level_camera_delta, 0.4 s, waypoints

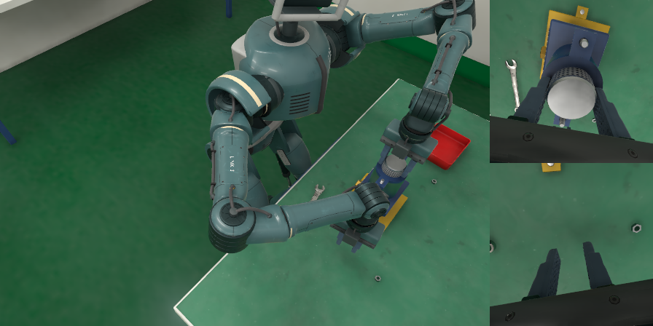R 266 841 383, 1 100 -1, 84 -1 -54, 31. L 386 719 544, -1 100 0, 75 0 -66, 54. Base. Camera 912, 0 79 61, 100 0 0

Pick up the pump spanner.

R438497589501500500500 L500500499500500499490 B500500500
